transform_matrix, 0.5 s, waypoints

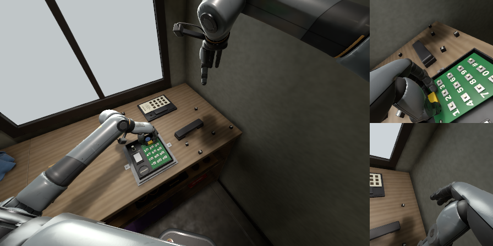R 606 36 380, 0 0 -100, 100 0 0, 96, tips 17 -13 122, 29 106 123, 6 107 125, -18 107 121. L 490 264 47, -5 -7 -100, -68 73 -2, 19, tips 17 -29 123, 25 -64 125, 6 -64 124, -14 -43 56. Base. Head 11 48. Camera 127 16 641, 65 13 -75, 20 -98 0
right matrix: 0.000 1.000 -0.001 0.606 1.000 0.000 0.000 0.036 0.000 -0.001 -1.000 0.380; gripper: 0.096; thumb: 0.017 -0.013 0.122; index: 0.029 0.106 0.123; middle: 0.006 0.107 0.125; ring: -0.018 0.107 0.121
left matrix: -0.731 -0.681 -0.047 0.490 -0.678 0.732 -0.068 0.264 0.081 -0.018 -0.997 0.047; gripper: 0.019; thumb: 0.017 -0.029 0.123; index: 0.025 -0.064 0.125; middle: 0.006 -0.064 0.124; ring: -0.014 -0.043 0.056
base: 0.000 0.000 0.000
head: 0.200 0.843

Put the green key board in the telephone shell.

right matrix: 0.000 1.000 0.000 0.605 1.000 0.000 0.000 0.036 0.000 0.000 -1.000 0.380
left matrix: -0.731 -0.681 -0.047 0.490 -0.678 0.732 -0.069 0.264 0.082 -0.018 -0.996 0.039; gripper: 0.020; thumb: 0.017 -0.027 0.123; index: 0.025 -0.065 0.125; middle: 0.006 -0.065 0.124; ring: -0.013 -0.043 0.056
